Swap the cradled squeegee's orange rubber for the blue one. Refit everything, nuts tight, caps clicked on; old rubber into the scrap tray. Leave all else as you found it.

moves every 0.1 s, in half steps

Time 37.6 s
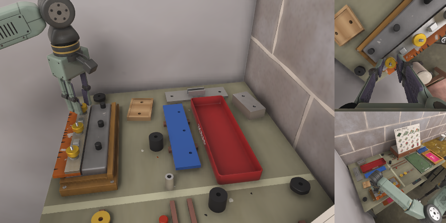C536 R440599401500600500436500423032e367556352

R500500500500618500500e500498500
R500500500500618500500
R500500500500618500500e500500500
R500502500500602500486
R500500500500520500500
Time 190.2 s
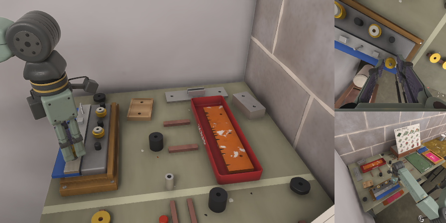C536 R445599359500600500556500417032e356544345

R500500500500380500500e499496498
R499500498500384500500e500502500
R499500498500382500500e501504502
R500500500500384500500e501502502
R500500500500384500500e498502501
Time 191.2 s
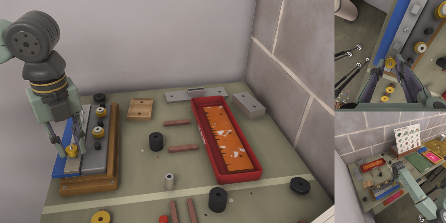C536 R445599359500600500591500542026e356548346

R500500500500620500500
R500500500500618500500
R500500500500620500500e501510504
R500500500500616500500
R500500500500618500500e499494498
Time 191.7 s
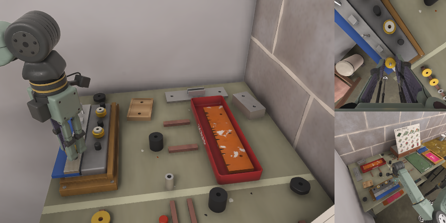C536 R445599359500600500584500446026e357554349

R500500500500618500500e501490497
R500500500500618500500
R500500500500620500500e502498499
R500500500500620500500
R500500500500618500500e500500500
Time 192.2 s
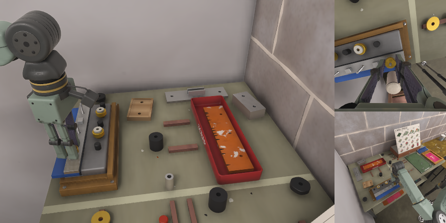C536 R445599359500600500476500403026e357554349

R502500499500618500500e499492498
R502500499500618500500
R502500499500618500500e500498500
R500500500500618500500e497496499
R500500500500618500500e498504501
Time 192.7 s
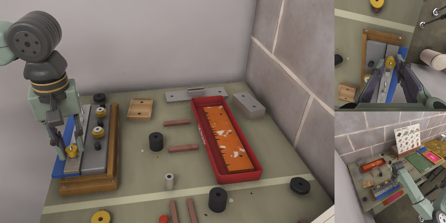C536 R445599359500600500405500468026e357553349

R500500500500618500500e497498499
R500500500500618500500
R500500500499620498500e497498499
R500500500499618498500e497494497
R500500500500618500500
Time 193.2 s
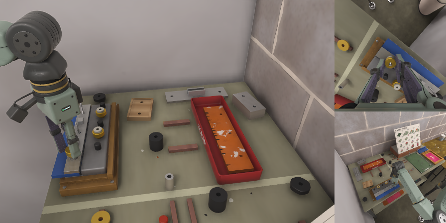C536 R445599359500600500438500578026e357553348

R500500500500610500500
R500500500500570500500
R500500500499526498500
hold
R500500500500500500500
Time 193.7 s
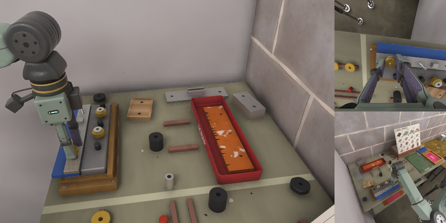C536 R445599359500600500476500597026e358557350

R500500500500492500510
R500500500500450500506
R500500500500406500500
R500500500500386500500
R502500499500382500500
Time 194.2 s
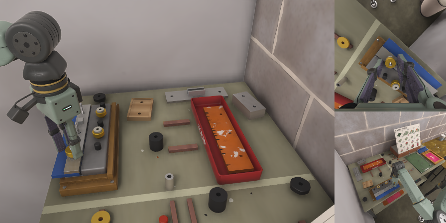C536 R445599359500600500419500559035e357553348

R500500500500380500500e497458486
R501500502500380500500
R500500500500380500500
R500500500500382500500e496488495
R498500501499384498500
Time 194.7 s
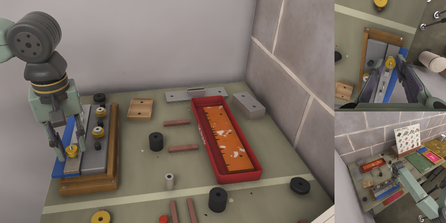C536 R445599359500600500412500453032e357544345

R501500502499382498500e497500499
R500498500500380500500e498502501
R500500500500384500500e501504502
R498500501500384500500e500500500
R500500500500384500500e501504502
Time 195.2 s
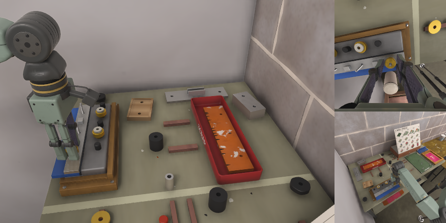C536 R445599359500600500505500400032e356544345

R500500500500384500500e500500500
R500500500500382500500e499494498
R499500498500380500500e500500500
R499500498500382500500e500500500
R500500500500380500500e498504501
